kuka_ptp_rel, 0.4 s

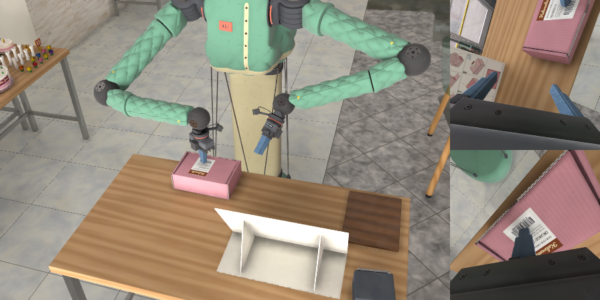R joints 53 34 -79 117 58 -95 -69, 582 -25 95, 0 0 -100, 52 85 0, 0. L joints 77 68 -113 139 12 -50 10, 569 214 175, 63 -32 -70, -76 -10 -64, 110. Torso joints 797. Base. Camera 2029 634 1346, -74 -29 -61, -31 95 -6

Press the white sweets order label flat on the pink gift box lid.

R: PTP_REL {A1 -0.60, A2 0.05, A3 -0.49, A4 0.10, A5 -0.74, A6 0.43, A7 0.25}
L: PTP_REL {A1 0.03, A2 -0.03, A3 -0.01, A4 -0.11, A5 0.10, A6 0.10, A7 -0.03}
L: GRIP(110.0)
